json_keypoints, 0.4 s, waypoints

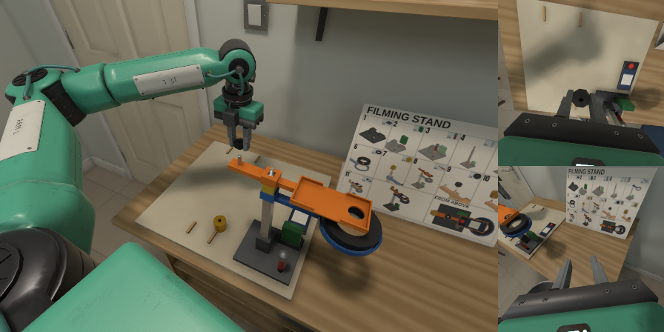R 441 -290 274, 55 56 -62, 71 -71 0, 36. L 522 350 221, 0 0 -100, 10 -100 0, 31. Base. Head 34 42. Camera 122 47 599, 61 42 -68, 56 -83 0
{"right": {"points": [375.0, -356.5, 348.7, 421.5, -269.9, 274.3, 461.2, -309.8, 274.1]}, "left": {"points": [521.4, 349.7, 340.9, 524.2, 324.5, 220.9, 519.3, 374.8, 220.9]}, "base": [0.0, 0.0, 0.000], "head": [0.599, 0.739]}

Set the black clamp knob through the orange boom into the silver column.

{"right": {"points": [374.9, -356.6, 348.8, 421.5, -270.1, 274.4, 461.2, -309.9, 274.2]}, "left": {"points": [442.4, 238.0, 431.4, 447.7, 229.5, 311.4, 436.6, 246.1, 311.4]}, "base": [0.1, -0.1, 0.000]}
